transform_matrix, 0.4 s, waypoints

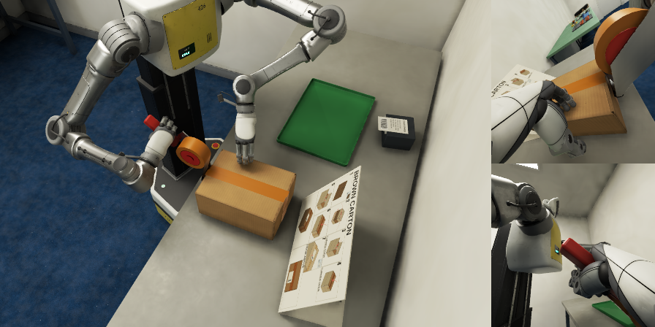R 207 -235 1017, -63 73 -28, 32 56 76, 0, tips 23 67 116, 21 43 72, 5 40 72, -11 37 67. L 442 -97 929, 3 -1 -100, -71 70 -3, 70, tips 12 -8 134, 25 -94 135, 6 -94 135, -11 -94 131. Base. Camera 1049 -688 1992, -42 42 -80, 72 70 -1
right matrix: -0.713 0.316 -0.626 0.207 -0.391 0.563 0.728 -0.235 0.583 0.764 -0.278 1.017; gripper: 0.000; thumb: 0.023 0.067 0.116; index: 0.021 0.043 0.072; middle: 0.005 0.040 0.072; ring: -0.011 0.037 0.067
left matrix: -0.703 -0.710 0.032 0.442 -0.711 0.703 -0.014 -0.097 -0.012 -0.033 -0.999 0.929; gripper: 0.070; thumb: 0.012 -0.008 0.134; index: 0.025 -0.094 0.135; middle: 0.006 -0.094 0.135; ring: -0.011 -0.094 0.131
base: 0.000 0.000 0.000

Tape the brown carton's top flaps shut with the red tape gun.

right matrix: -0.599 0.435 -0.672 0.244 -0.347 0.616 0.708 -0.222 0.722 0.657 -0.218 1.057; thumb: 0.029 0.091 0.095; index: 0.019 0.044 0.065; middle: 0.005 0.043 0.067; ring: -0.012 0.040 0.062
left matrix: -0.706 -0.708 0.002 0.442 -0.708 0.706 0.002 -0.097 -0.003 0.000 -1.000 0.920; gripper: 0.072; thumb: 0.012 -0.009 0.134; index: 0.024 -0.094 0.135; middle: 0.008 -0.098 0.138
